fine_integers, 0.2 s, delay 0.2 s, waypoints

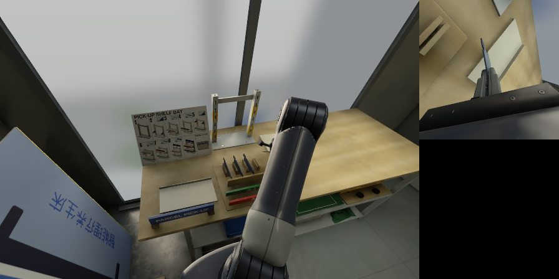R 514 -429 101, 48 -44 -76, 68 -36 64, 3. Base. Camera 20 124 783, 70 -25 -67, -33 -94 0
51420,-42854,10105,21329,12020,2782,279,0,0,0

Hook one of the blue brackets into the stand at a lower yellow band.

55289,-42053,10024,24244,8344,6426,0,-35,-8,0
